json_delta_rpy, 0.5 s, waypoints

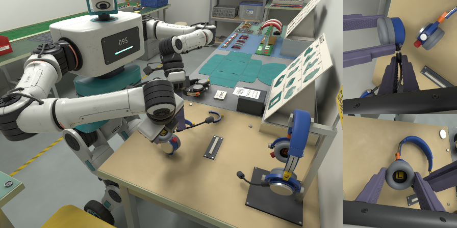R 434 -179 151, -32 49 -81, 22 87 44, 60. L 467 -122 147, 39 -41 -83, -51 65 -56, 10. Base. Camera 746 -636 592, -43 71 -56, 86 52 -1

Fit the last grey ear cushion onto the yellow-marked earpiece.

{"right": {"position": {"x": 7.5, "y": 6.9, "z": 4.0}, "rotation": {"roll": 1.3, "pitch": -1.3, "yaw": -1.0}, "grip": 0.34}, "left": {"position": {"x": -17.8, "y": -13.1, "z": -2.0}, "rotation": {"roll": -1.2, "pitch": 1.3, "yaw": -1.9}, "grip": 0.00}, "base": {"forward": 0.2, "left": 0.0, "turn_left": 0.0}}
